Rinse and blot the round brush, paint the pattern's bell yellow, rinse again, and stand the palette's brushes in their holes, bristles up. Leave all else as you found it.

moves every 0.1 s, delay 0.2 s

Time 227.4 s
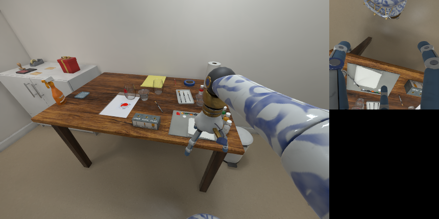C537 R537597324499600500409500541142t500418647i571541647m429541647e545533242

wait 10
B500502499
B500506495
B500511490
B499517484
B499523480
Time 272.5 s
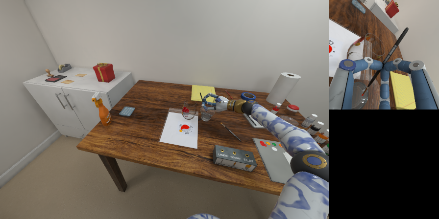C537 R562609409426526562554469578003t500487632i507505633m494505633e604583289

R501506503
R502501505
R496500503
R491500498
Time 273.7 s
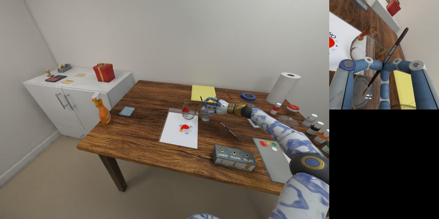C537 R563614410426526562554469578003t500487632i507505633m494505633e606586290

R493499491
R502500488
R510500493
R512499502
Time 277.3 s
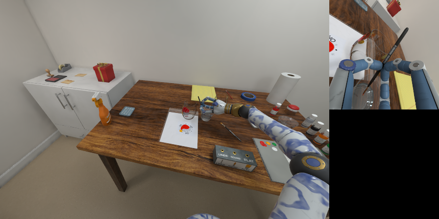C537 R560614408426526562554469578003t500487632i507505633m494505633e606586290

R503500505
R495500505
R495500503
hold
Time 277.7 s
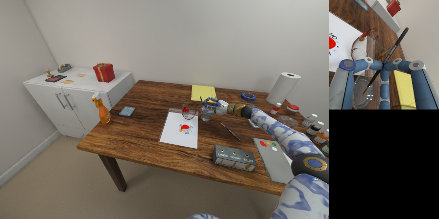C537 R563614409426526562554469578003t500487632i507505633m494505633e606586289

hold
R500495500
R500489500
R499481499
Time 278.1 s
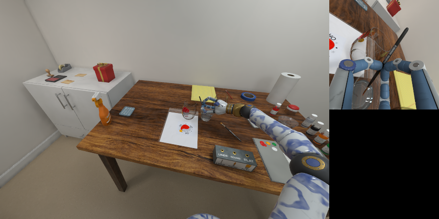C537 R562614409426526562554469578003t500487632i507505633m494505633e606586290

R499475498501499499500
R499472495504498498500
R500473492507497498500
R500479486512494496500
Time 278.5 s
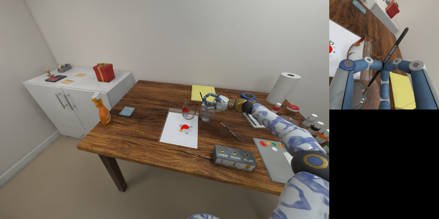C537 R562605409425526561553467578003t500487632i507505633m494505633e604582289

R501486481517491494500
R502493476521488493500
R502498473523486492500
R503501472523486492500
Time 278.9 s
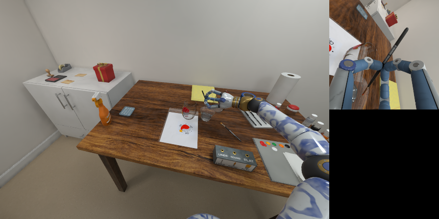C537 R562596402421519558542448574003t500487632i507505633m494505633e607581285

R504502471523486492500
R506502470523485491500
R506503469523485490500
R506504469522485490500
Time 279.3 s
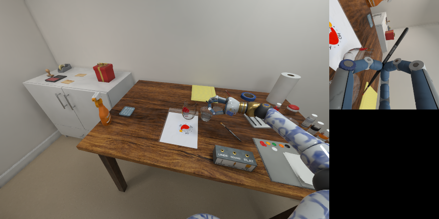C537 R563596389413512547520420557003t500487632i507505633m494505633e614587279

R506504468522485489500
R507505468522485489500
R507505469522485489500e507511493
R507505470522485489500e506509493
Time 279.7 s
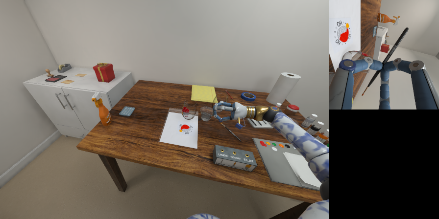C537 R565597377407512534499405532003t500487632i507505633m494505633e618592274

R507506470522485489500
R507506470523486488500
R507506472523486488500
R507505473522486488500
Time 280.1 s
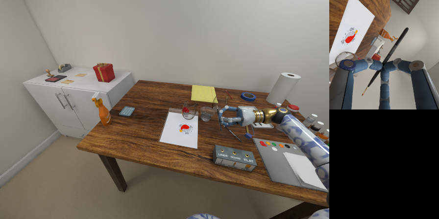C537 R568600361404520518478403492003t500487632i507505633m494505633e621595270

R507506474522487488500
R507506475522487489500
R506506477522487489500
R506505479523487489500
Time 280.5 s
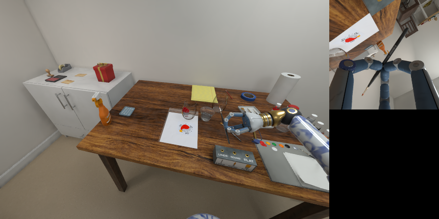C537 R571603349406533509466417455003t500487632i507505633m494505633e624595264

R506505480523488489500
R505506482523488489500
R505505483523488489500
R505505485523488489500
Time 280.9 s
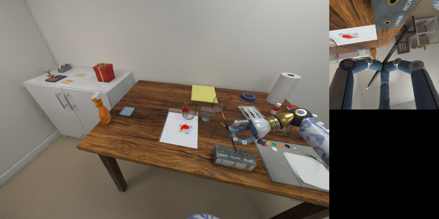C537 R574606340411546507466445424003t500487632i507505633m494505633e626595258

R505506487523488490500
R504505490521489491500e504510489
R503504492518491493500
R502504495512493495500
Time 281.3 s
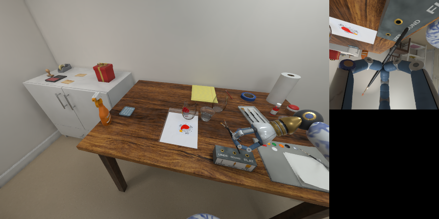C537 R576609334418557510474480405003t500487632i507505633m494505633e627597251

R502502497507496497500
R500501498504498498500
hold
hold
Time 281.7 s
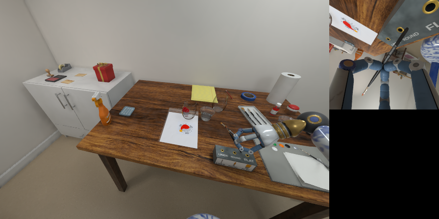C537 R577610332422561513482498402003t500487632i507505633m494505633e629600248

hold
R497500501
R494501502
R490502502
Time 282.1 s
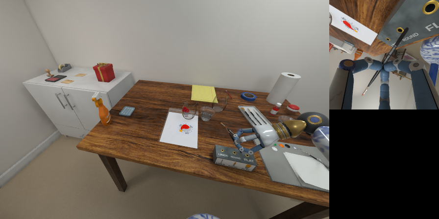C537 R577610332422561514482499402003t500487632i507505633m494505633e629600248

R487502502501499501500
R487503502
R491503502
R495503501
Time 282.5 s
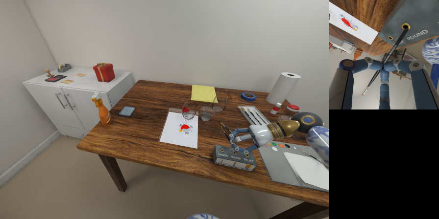C537 R572611333421560513483500401003t500487632i507505633m494505633e629600248

R499504500
R501504499
R502503500
R501502500
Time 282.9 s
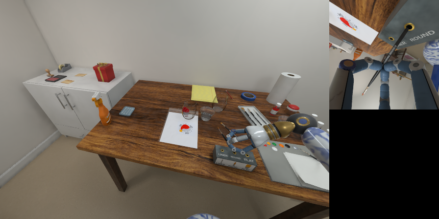C537 R570612333421560513483500401003t500487632i507505633m494505633e629601249

R501501500
hold
hold
hold
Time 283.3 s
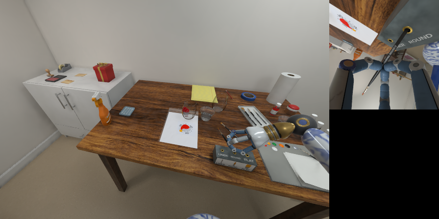C537 R571613333421560513483500401003t500487632i507505633m494505633e629602249

R502499499
R505498499
R508497499
R511497498
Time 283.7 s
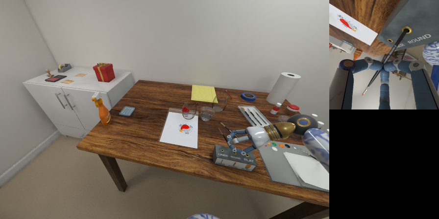C537 R572613333421560513483500401003t500487632i507505633m494505633e629602248

R513497497
R514498497i495496496
R513501498t500505497i494495495m505496496
R513503498
